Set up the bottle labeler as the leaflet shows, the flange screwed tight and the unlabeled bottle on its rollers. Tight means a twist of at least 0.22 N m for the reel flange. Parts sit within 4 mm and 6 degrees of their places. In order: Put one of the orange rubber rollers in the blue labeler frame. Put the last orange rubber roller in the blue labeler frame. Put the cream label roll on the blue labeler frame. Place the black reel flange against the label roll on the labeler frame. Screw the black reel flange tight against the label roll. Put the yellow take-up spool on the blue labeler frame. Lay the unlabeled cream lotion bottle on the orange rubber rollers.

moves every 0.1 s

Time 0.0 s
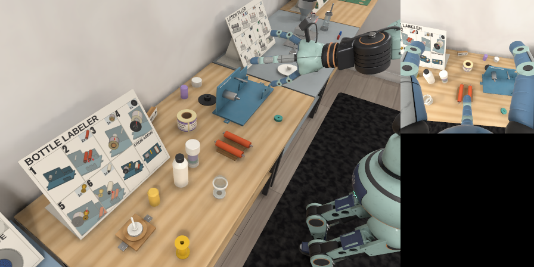C544 R550602430422536551562534571142t500418647i571541647m429541647e680557420

hold
R500497500
R500489500e500490500
R500479500e500480499
R498474500500500501500e500475499
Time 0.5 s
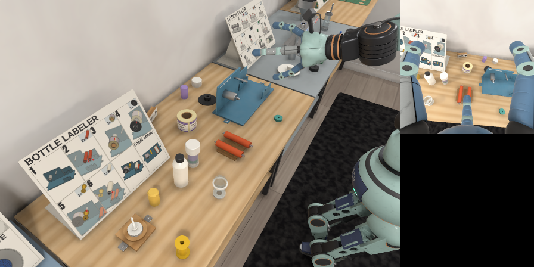C544 R551595430422535551562534571142t500418647i571541647m429541647e681553420

R497476500e500477499
R500477500e500478499
R501484500e499479498
R501492500500500499500e498481498
R500501500
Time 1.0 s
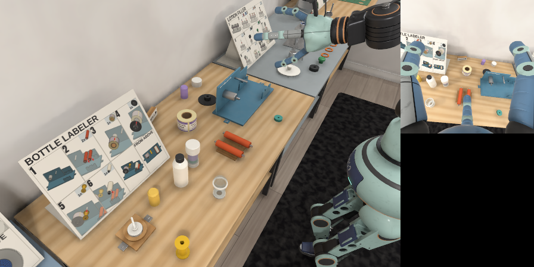C544 R550586430422535551562534571142t500418647i571541647m429541647e681541419

hold
hold
hold
hold
R495505503496503499500
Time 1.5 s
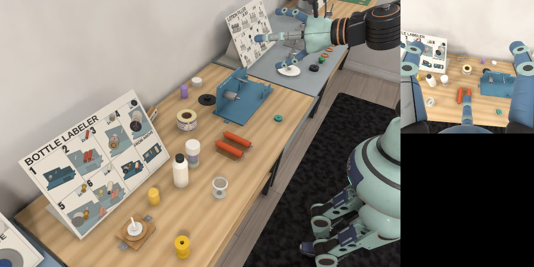C544 R551587430422536551562534570142t500418647i571541647m429541647e680541419

R495511506492506498500
R496515508490508498500
R495518509487510498500
R494520511486512498500
R494521512486512499500
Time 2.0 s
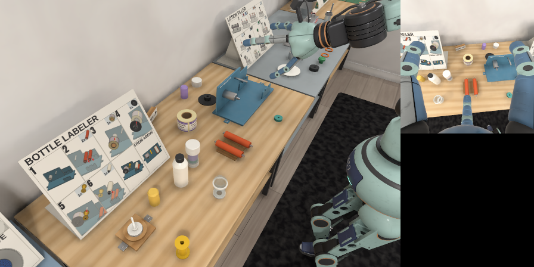C544 R548598435434551555575545548142t500418647i571541647m429541647e672540416

R495522511486512500500
R496522512487513501500t500502500i499499500m501499500
R496522512488514502500t500506502i493496503m507496503
R496522513488515503500t500504500i496498500m504498500
R498522513488515504500t500504499
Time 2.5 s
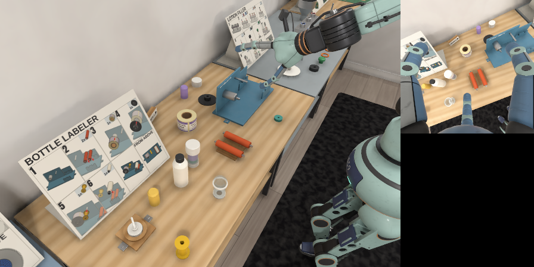C544 R546610442446562557581557515137t500423647i566538648m434538648e662540414

R499522512489515505500t500502499i499500498m501500498
R500522512490515505500t500503500i498499499m502499499
R501521512491515506500t500503500i497498500m503498500
R502521512492515507500t500504500i496498500m504498500
R502521512493515507500t500508500i496498500m504498500
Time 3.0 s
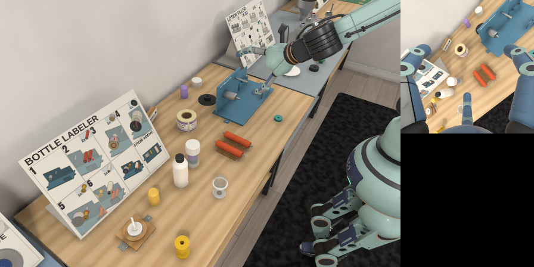C544 R547622449455567559573566482127t500428647i562536647m438536647e654541414

R502521511493515507500t500503500i496498500m504498500
R503522511493516508500t500507500i496498500m504498500
R503521510493516508500t500506500i497498500m504498500
R503522509493516508500t500506500i496498500m504498500
R503523508493516508500t500505500i496498500m504497500
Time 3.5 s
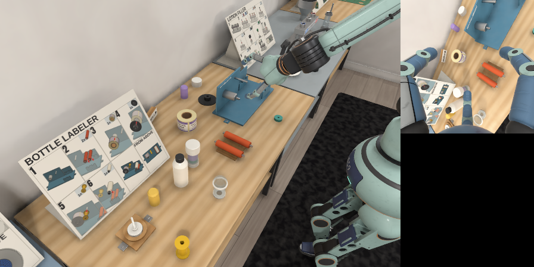C544 R549634454463569563553571453112t500438647i556533647m444533647e645543415

R503523508494516508500t500505500i492495500m508495500
R503523507494516508500t500499500i495496500m505496500
R502522506494516508500t500508500i485491500m515491500
R501523506494516507500t500505500i496498500m504498500
R501524505493516506500t500508500i496498500m504498500
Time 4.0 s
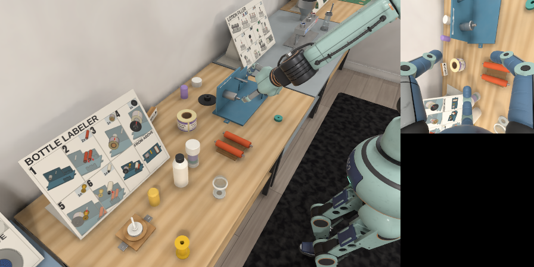C544 R550647458473572564525570433089t500446647i545526647m455526647e636546415

R500524504493516506500t500499500i498499500m502499500
R498523503493516506500t500502500i488493499m512493499
R497525502492516505500t500500499i497498500m504498500
R497526501491516505500t500511500i496497500m504497500
R496524500490515504500t500503500i496498500m504498500
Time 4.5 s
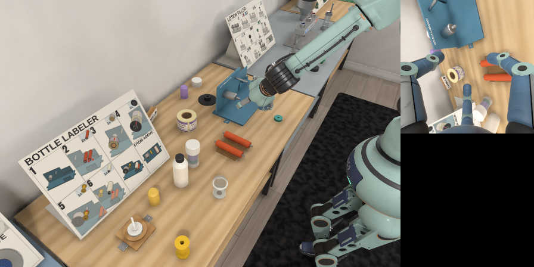C544 R550661459485579560495560420075t500452647i539522647m462522647e624552417

R495524499489515503500t500508499i486492497m513492497
R494524499488515502500t500504500i496498500m504498500
R493524499487514502500t500505500i499499500m501500500
R492523499486513502500t500505500
R492522498486512501500t500505500
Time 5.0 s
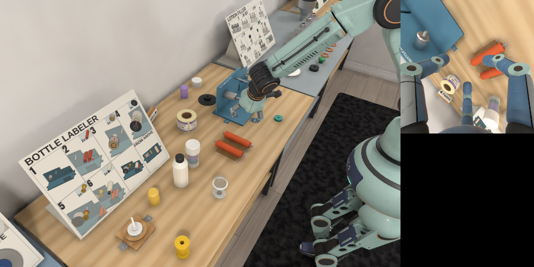C544 R546674458496591542470539413061t500459646i533519646m468519646e614559421

R492522498486512501500t500505499i493496499m506496499
R492522498485512501500t500509498i487493497m512493497
R492521498484511501500t500501500i501501500m499500500
R492520498484510501500i506503501m495503501
R493519498484510501500
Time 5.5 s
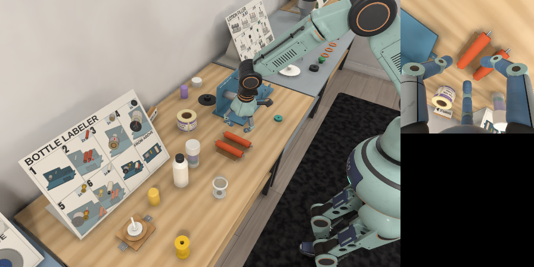C544 R542686456501599516450514414056t500463646i531518646m469518646e606567428

R493518499485509501500
R495514499488507501500
R497509499492505501500
hold
R499501500
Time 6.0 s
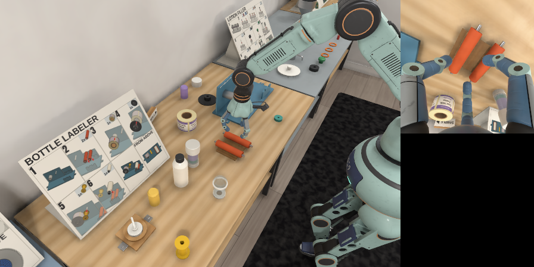C544 R540692455500600500442500419059t500463646i533519646m468519646e602572434

hold
hold
R504509501
R507520502500501500500
R506528502t500504499i495498499m505497499
R503531502t500503500i497498500m503498500
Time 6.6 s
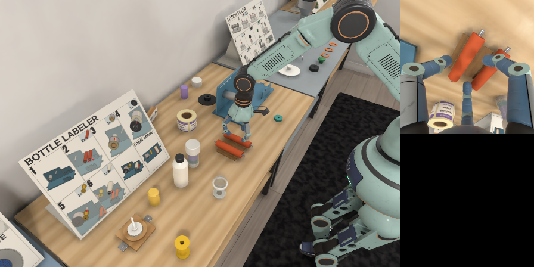C544 R542699456501600500441500419057t500463646i532518646m468518646e600575435

R501527501t500503499i496498499m504498499
R500518500t500501501i499500501m500500501
R500508500t500504499i495497499m505497499
R501503500t500509498i489493497m511493497
Rt500499501i501500501m499500501
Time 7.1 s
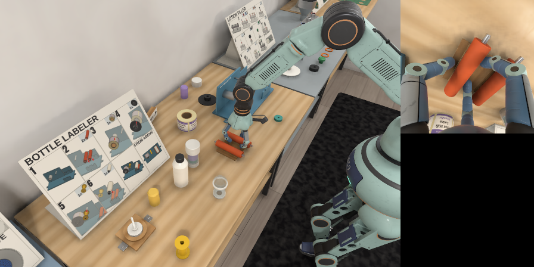C544 R542708456501600500441500419043t500470645i526515645m475515645e597580436

Rt500502501i498499501m501499501
Rt500497502i503501502m502498502
Rt500505499i494496498m506496498
Rt500510497i487492495m513492495
Rt500514495i483490493m516491493
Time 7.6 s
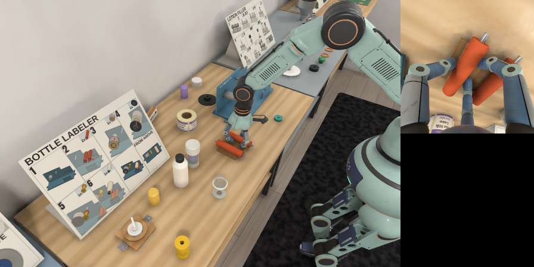C544 R542708456500600500441500419035t500472646i521513645m480512645e597580436

Rm513492494
Rt500513496m510492495
R500499500i491492496m508492496
R500498500
Rm507493496
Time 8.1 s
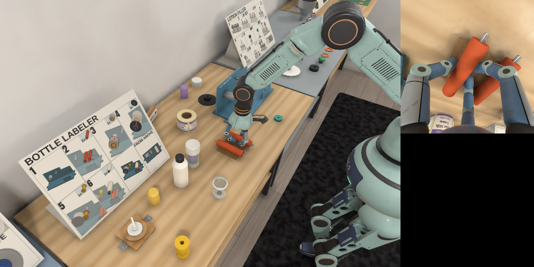C544 R542707456500600500441500419025t500473646i514511643m487511643e597580436

hold
hold
R500487501
R502476503502499498500
R509477510506497493500
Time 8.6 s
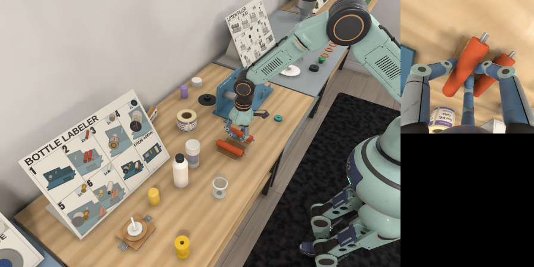C544 R543701457503600502442503418024t500473646i513511643m487511643e599577436

R516485519509496489500
R523492530511495487500
R528498537511495486500
R531501542510494487500
R531501543508494488500
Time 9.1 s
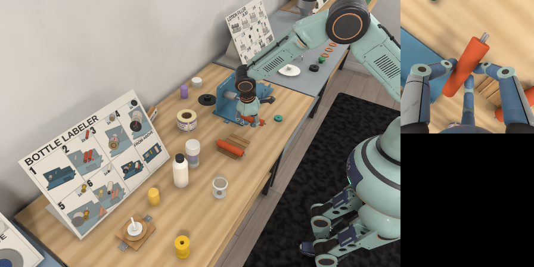C544 R558698476524595521455530416023t500473646i512511643m488511643e600577438

R531500544506495489500
R530498546505495490500
R529495547503495492500
R527492546502495494500
R526489547
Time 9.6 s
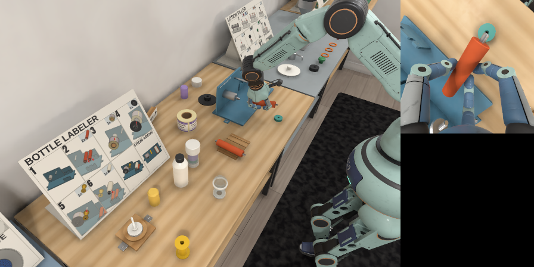C544 R574695501535589529468540414023t500473646i512511643m488511643e603578449

R524486547501498500500
R522485548501500503500
R519487549501502506500
R513490551500504508500
R505494552500506510500
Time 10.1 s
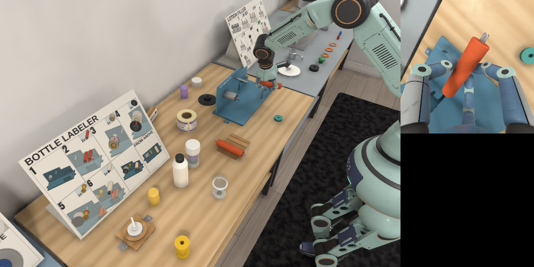C544 R583689528527592527460537416023t500473646i512511643m488511643e613576461

R495499552499507511500
R488502548499507510500
R488503536499506508500
R491503524499504506500
R495501511500502504500
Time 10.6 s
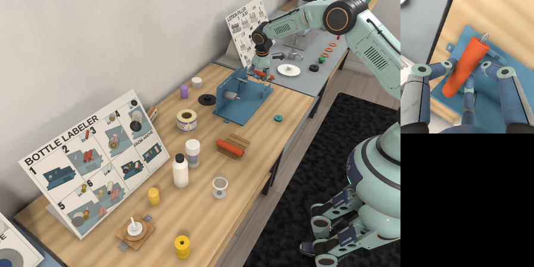C544 R578690548516596522447528420023t500473646i511511643m489511643e615587473

R498500503
hold
hold
hold
R497508501
R494516503
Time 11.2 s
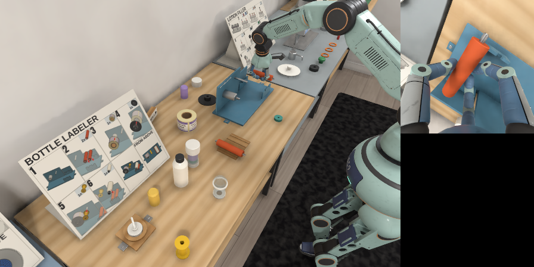C544 R578691548515596523446528420023t500473646i511511643m489511643e615588474

R492520504
R492518504
R495516502500501500500
R499513500
R500510500
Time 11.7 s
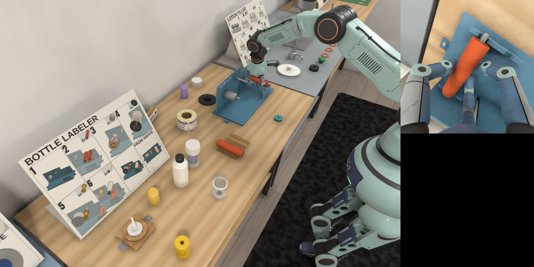C544 R575701550516596522446528421023t500473646i511511643m489511643e612596477

R500508500
R500505500
hold
hold
Ri496494497
Rt500507497i501497499m499497500
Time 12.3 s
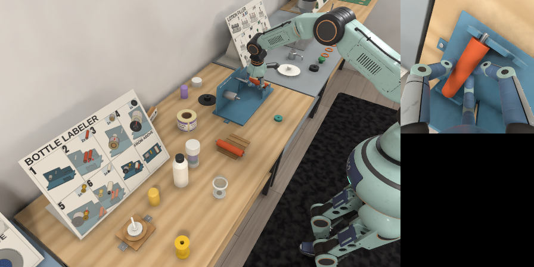C544 R575703550516596523446528421022t500473646i511511643m489511642e612598477

R500500500t500498499i512503503m488503503
Rt500491500i519508504m481508504
Rt500490501i520508504m480508504
Rt500492501
Rt500497500i506502500m494502500
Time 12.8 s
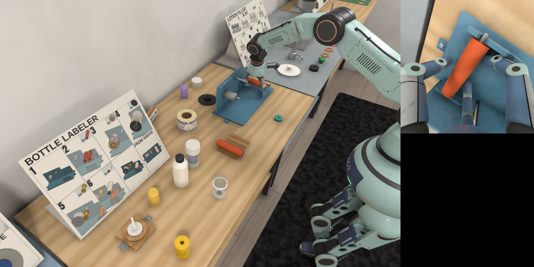C544 R575703550516596523446528421058t500463647i532519647m469519647e612598477

Ri501500500
R500498500
R498488497
R497476493
R498466487505499498500
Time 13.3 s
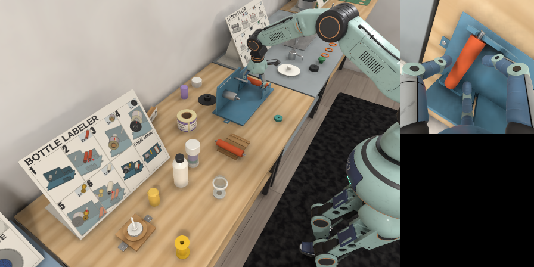C544 R574696548516596524446529421058t500463646i532518647m467519646e612594475

R501461481509498496500
R503461472513497494500m501500500
R504465465515496494500
R502470459515496495500
R499474454513496497500
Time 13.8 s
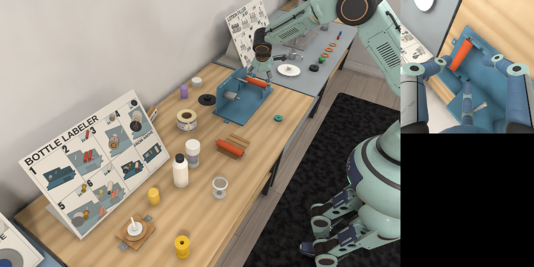C544 R575677530521585548455552428058t500463646i532518647m468519646e614572457

R492482451510496498500
R486490450508496500500i501500500m499500500
R482498452505496502500
R479503452502497503500
R477507452498499504500
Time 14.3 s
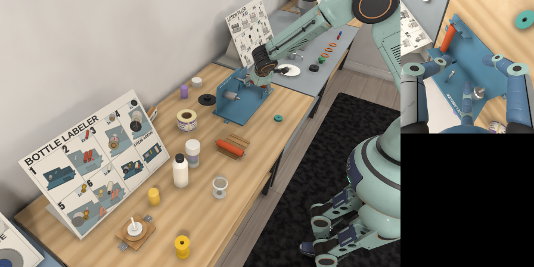C544 R566673504515580559458559431058t500463646i532518647m467519646e614563439

R477509454496500505500
R476510455494500506500
R476512455492501506500i500501500
R476513456490501506500
R476514456488501507500
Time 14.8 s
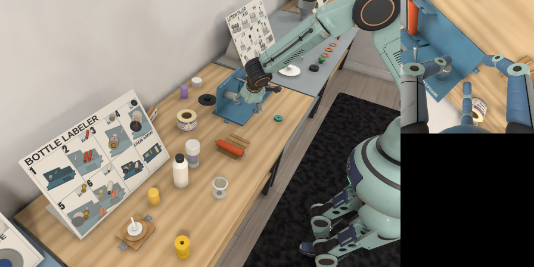C544 R553680479506588548451544425059t500463646i532519647m467519646e609564431

R477514457487502507500
R476514457485502506500
R476515458484502506500
R475516457483502506500
R477515460483502505500
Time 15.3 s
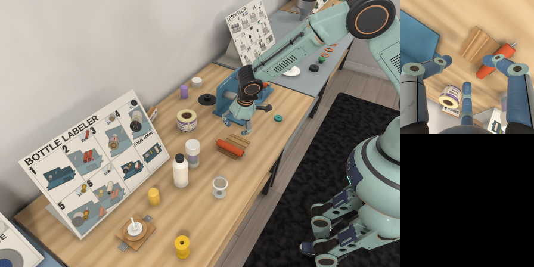C544 R540688454498597522444517419059t500463646i532519647m467519646e605568427

R479514462483502505500
R483510471486501504500
R488507481490501503500
R494504491
hold
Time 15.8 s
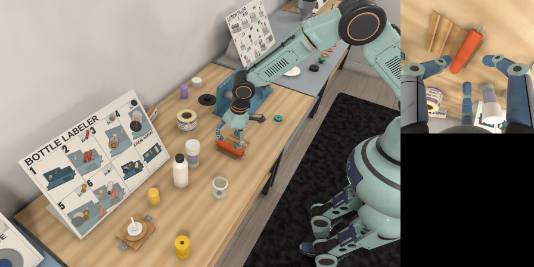C544 R533692442493600505442501419059t500463646i532519647m467519646e601572426

hold
hold
R501509503
R502519505i499499500
R502528504t500504499i495496498m505497499
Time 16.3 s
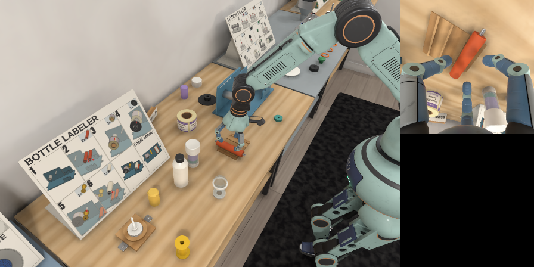C544 R534698444493600505442500419058t500463646i532519647m467519646e599574427

R501530502t500503500i497498500m503498500
R501526501t500503499i495497499m504498499
R500517501t500501501i500500501m500500501
R500509500t500504499i495497499m505497499
Rt500508498i490494497m511494497
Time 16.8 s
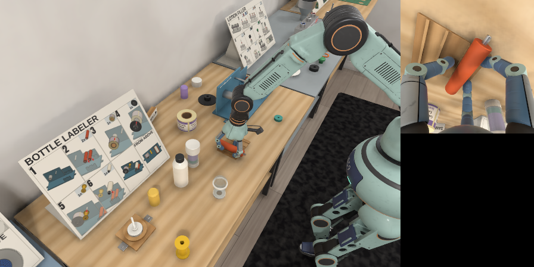C544 R534707444493600505442500419047t500468646i527516646m472516646e595580428

Rt500499501i502501501m499500501
Rt500502501i499499501
Rt500509502i494496502m494503502
Rt500511500
Rt500501499i499499500m505497499
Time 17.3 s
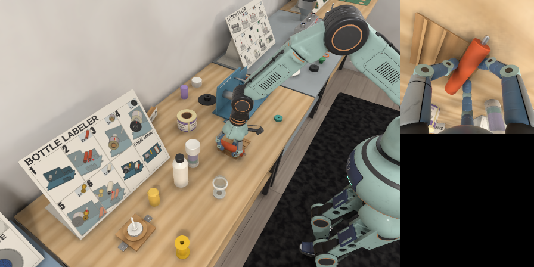C544 R534707444493600505442500419040t500475648i522514647m471517647e595580428

Rt500504497i493495496m512493497
Rt500509495i488491493m517490494
Rt500512495i486490493
R500499500t500514495i488490494
R500498500t500515494i492490495m506493497
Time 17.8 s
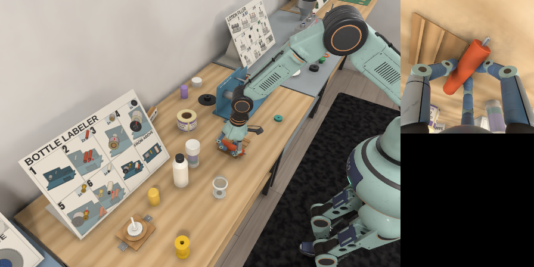C544 R534708444493600505442500419029t500474646i515512644m482513644e595580428

Ri493489496
Rt500514495m505492498
Rt500513495i494488496
hold
R500497500i495487495m505491497
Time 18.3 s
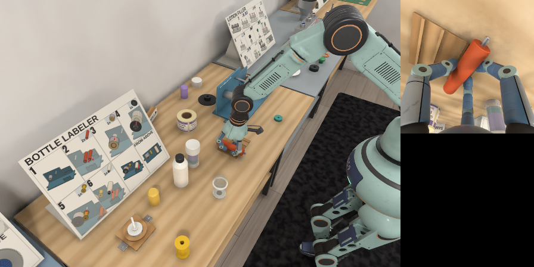C544 R534707444493600505442500419029t500474646i516511644m482512645e595580428

R500487501
R501475503501500502500m503491497
R506465511503499507500
R511460521506498512500
R515462530507497513500i495488496m502491498
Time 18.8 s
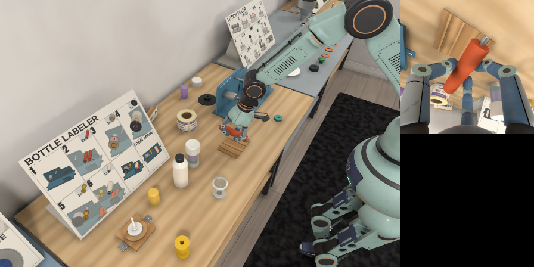C544 R536691451480597511444498417029t500473647i516510644m482511645e605568428

R517466537508497512500
R518470542508498509500i496488496m501491498
R519472544508498507500
R519475545508498504500
R520478545508499501500t501516494m500491498
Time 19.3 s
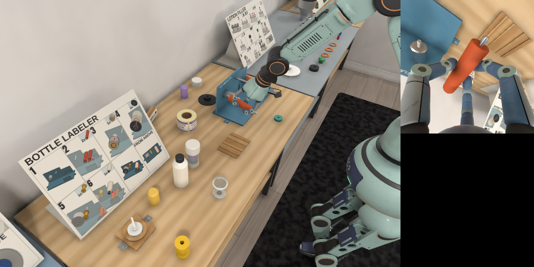C544 R546676474466591523448502415029t500473647i516510644m481511645e621556433

R521482546508500499500
R522485547508500499500
R523490548508500498500
R524494548507501496500
R524498548506502495500
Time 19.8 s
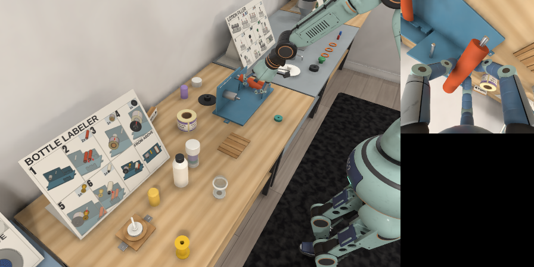C544 R559670500470589535448515416029t500472647i516509644m481510645e628554439

R525502548506502494500
R524507548504503492500
R523512548502504489500
R519519546500505488500
R515525545498506487500
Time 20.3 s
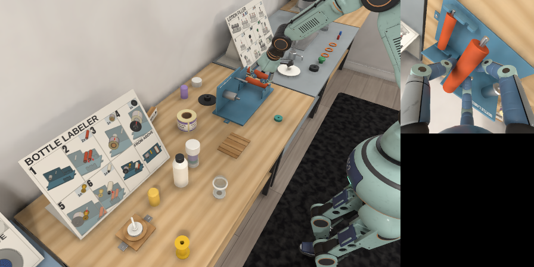C544 R571676526488591539447527420029t500472647i516509644m481510645e625561451

R508531540495505487500
R500535533493503488500
R497530523494502491500
R496522514496502494500
R497511506498501497500
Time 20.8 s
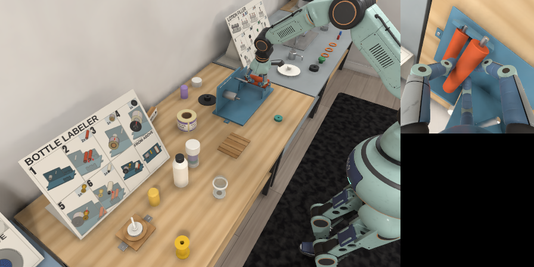C544 R572691539506596529447528420029t500472647i516509644m481510645e615580467

hold
hold
hold
R496509502502499502500
R492519504503499504500
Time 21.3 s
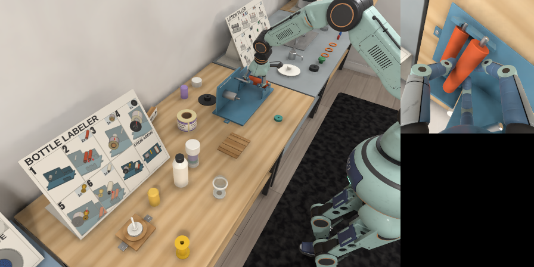C544 R571694540504595530448528419029t500472647i516509644m481510645e614582468

R493521503502500504500t501517493i497490497
R496518502
R499513501
R500511500
R500506500
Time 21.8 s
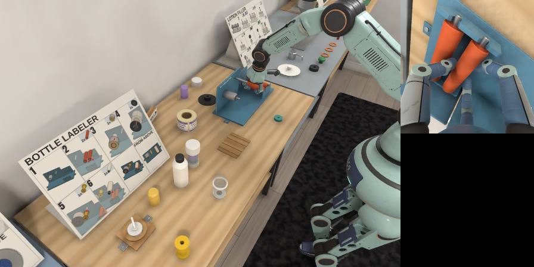C544 R569703541502595531447527420029t500473647i516509644m481510645e612587470

hold
hold
R499501498t501513495i496494498m501496499
R498499495t500504499i499497500m500498500
R498490493t500499500i501500500m499501500
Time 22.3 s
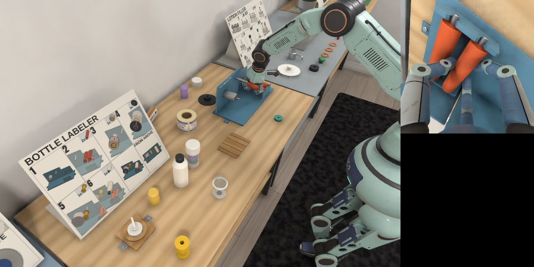C544 R569702540502595531447527420030t500470648i515509645m481510645e612587470

R499478491501500501500t500498500i504502500m497502500
R504465490503500504500t500498499i505503500m495503500
R510457491505501507500t500493499i513508501m490507501
R512454488506500510500i513507501m490506501
R510457482506500512500t500496500i510506502m493505501
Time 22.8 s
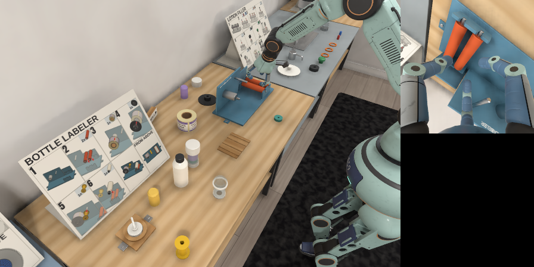C544 R572682534490591539443527422052t500463647i528516645m471516646e620570461

R507457474505500513500m496503501
R503459469502501513500i503501501
R500464469499502510500
R498468471497503508500
R497475476496503505500
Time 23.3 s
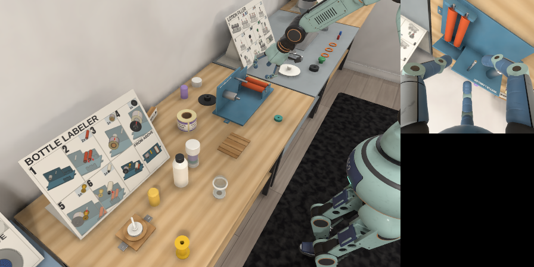C544 R572661518473587542436516425057t500463647i532518647m469518647e634552444

R498484484496502503500
R499493492
hold
R499500500
hold
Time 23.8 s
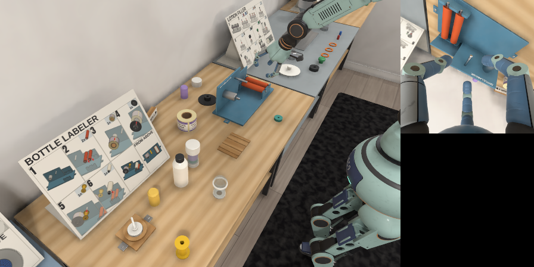C544 R572658515472588539435513425057t500463647i532518647m469518647e637550440

hold
hold
B502501500
B508505499
B517511498
B527517498
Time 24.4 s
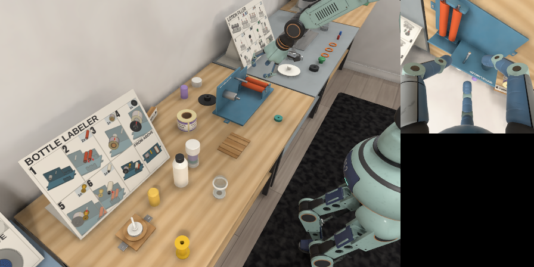C544 R567658513472588539434513426057t500463647i532518647m469518647e633550439

B535522497
B543527497
B549531496
B552533495
B555534495
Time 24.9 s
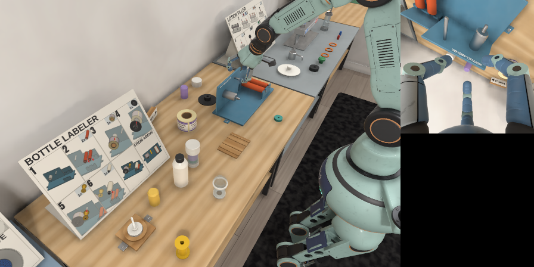C544 R540658504473588540433513427057t500463647i532518647m469518647e607550429

B557535495
B556535495
B553534496
B551532496
B546528496
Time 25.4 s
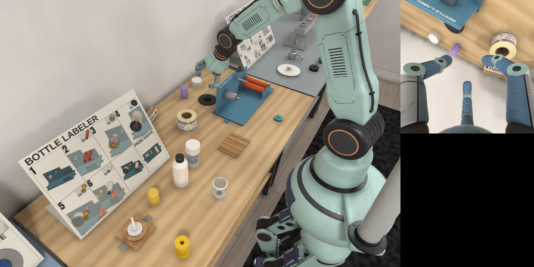C544 R509658494474588540432513428057t500463647i532518647m469518647e574550418

B539524496
B532520497
B524515498
B515510499
hold
